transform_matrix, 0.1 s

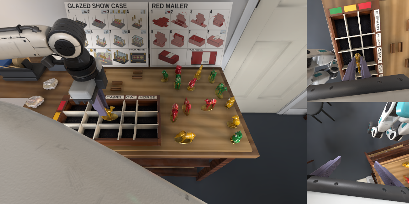R 332 -378 245, 0 0 -100, 0 100 0, 128. L 307 318 104, 0 0 -100, 89 45 0, 16. Base. Head 27 53. Camera 136 34 519, 54 28 -79, 46 -89 0
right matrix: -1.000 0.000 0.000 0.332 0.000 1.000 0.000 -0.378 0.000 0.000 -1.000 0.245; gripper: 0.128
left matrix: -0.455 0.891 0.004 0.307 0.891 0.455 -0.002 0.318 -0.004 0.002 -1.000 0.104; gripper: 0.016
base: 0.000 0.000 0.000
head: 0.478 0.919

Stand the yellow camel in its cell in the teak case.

left matrix: -0.459 0.888 0.004 0.307 0.888 0.459 -0.002 0.318 -0.004 0.003 -1.000 0.100; gripper: 0.000
